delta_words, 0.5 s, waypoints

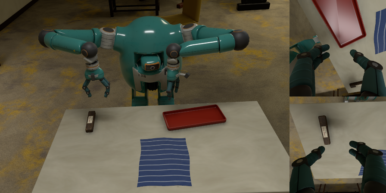R -274 725 1112, 1 100 0, 100 -1 2, 63, tips 0 -42 146, 12 37 147, -12 37 147. L 95 773 1162, -3 100 2, -39 1 -92, 53, tips 0 41 146, 12 -29 147, -12 -29 147. Base. Camera 1721, -3 56 83, 100 6 0

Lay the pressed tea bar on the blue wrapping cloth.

R left 61 down 97 away 12 ccw 2 close 8t500505500i500499500m500499500 L left 30 down 72 away 17 ccw 21 tipleft 1 close 29t500479496i500515497m500515497 B500500500
